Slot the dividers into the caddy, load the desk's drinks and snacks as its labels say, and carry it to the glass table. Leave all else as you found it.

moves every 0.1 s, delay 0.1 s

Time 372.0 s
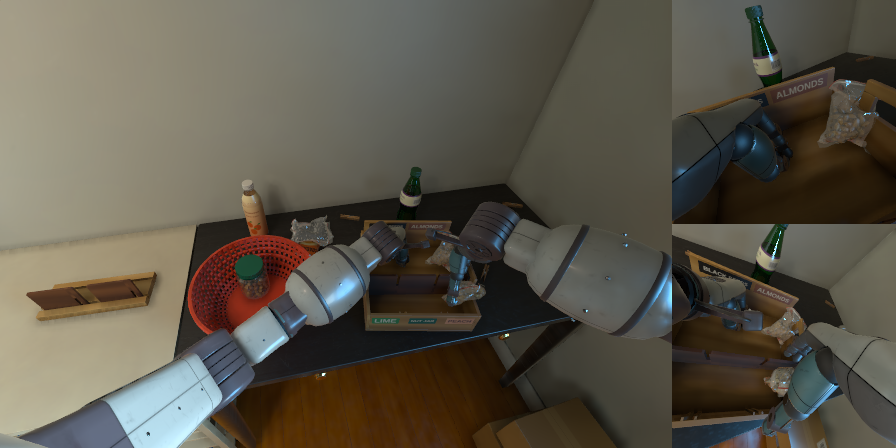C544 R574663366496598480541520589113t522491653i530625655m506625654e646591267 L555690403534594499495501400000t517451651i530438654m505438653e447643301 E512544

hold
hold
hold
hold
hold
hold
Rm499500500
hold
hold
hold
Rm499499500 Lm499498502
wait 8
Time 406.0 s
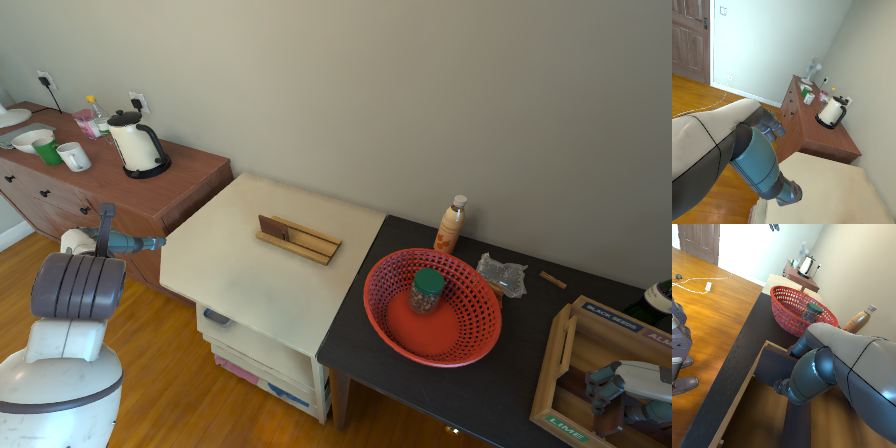C544 R637675298487599496421492560000t524547653i531567654m507568654e670549202 L397617358511563577599500486090t521498653i530387655m505387654e401654221 E486544

hold
hold
hold
hold
hold
Rt500522491
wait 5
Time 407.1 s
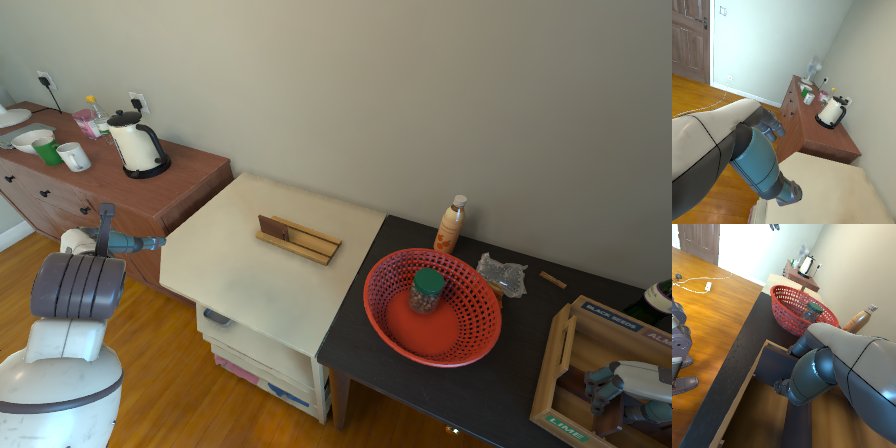C544 R636675298487599496421492560000t524547653i531566654m506568654e670549202 L397617358511563577599500486090t521498653i530387655m505387654e401654221 E486544

hold
hold
hold
hold
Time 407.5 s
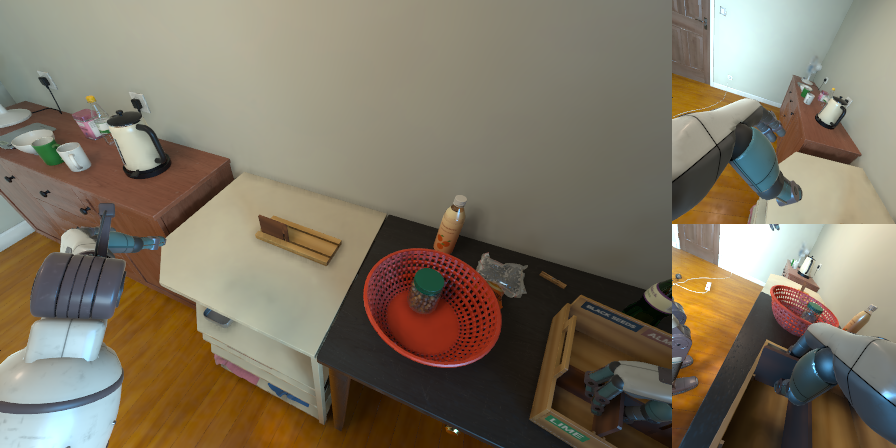C544 R636675298487599496421492560000t523546653i531566654m506568654e670549202 L397617358511563577599500486090t521498653i530387655m505387654e401654221 E486544

hold
hold
hold
Rt499522492
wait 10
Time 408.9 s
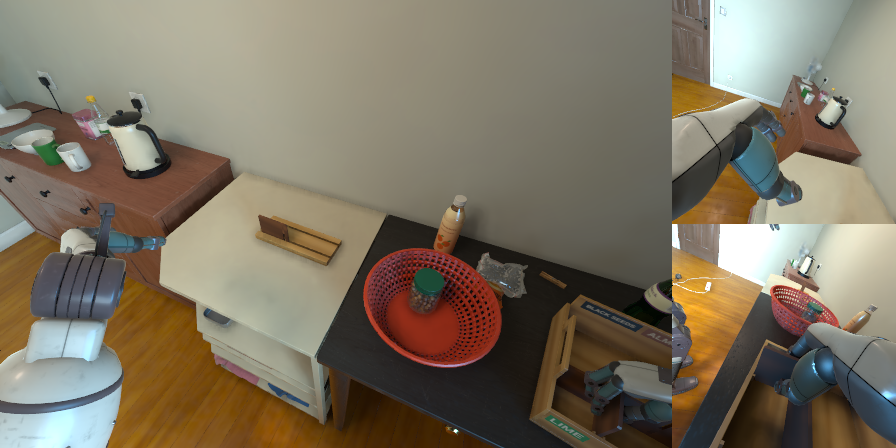C544 R636675298487599496421492560000t523546653i531566654m506568654e670549202 L397617358511563577599500486090t521498653i530387655m505387654e401654221 E486544

hold
hold
hold
hold
